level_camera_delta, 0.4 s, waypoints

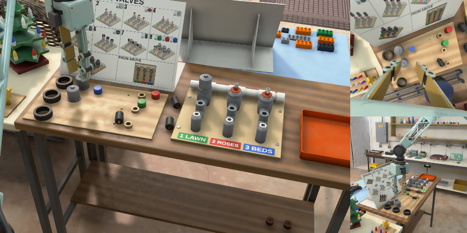R -277 741 1125, 1 100 0, 74 -1 -67, 53. Base. Camera 1662, 2 63 77, 100 -3 0

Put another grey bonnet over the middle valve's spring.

R473518501500502502500 B500500500
